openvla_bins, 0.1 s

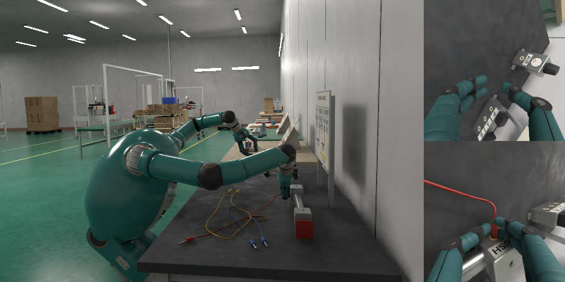R 297 216 1431, 12 73 67, 16 -68 72, 6, tips 0 -14 144, 12 7 146, -12 11 146. L 224 58 1922, 57 79 20, 75 -61 27, 24, tips 0 21 145, 12 -20 147, -12 -20 147. Base. Camera 438, -3 -99 -12

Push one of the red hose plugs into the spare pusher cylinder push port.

128 128 128 128 128 128 0 128 119 131 128 138 130 128 136 130 128 128 128 128 128 128 49 128 128 128 128 128 128 128 128 128 128 128 128
